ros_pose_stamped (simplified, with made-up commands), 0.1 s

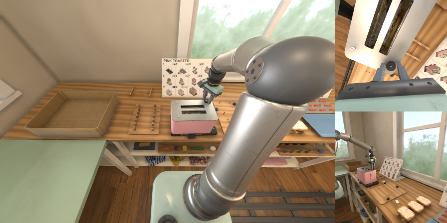R 487 -86 1011, -1 0 -100, 84 54 0, 33. Base. Camera 9 150 1480, 64 0 -77, 0 -100 0
pose: {position: {x: 0.4870, y: -0.0857, z: 1.0115}, orientation: {x: -0.482, y: -0.876, z: 0.002, w: 0.002}}
gripper: {position: 0.0327}
base: {forward: 0.0000, left: 0.0000, turn_left: 0.000}

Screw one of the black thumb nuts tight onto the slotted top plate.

pose: {position: {x: 0.4870, y: -0.0857, z: 1.0115}, orientation: {x: -0.501, y: -0.866, z: 0.002, w: 0.002}}
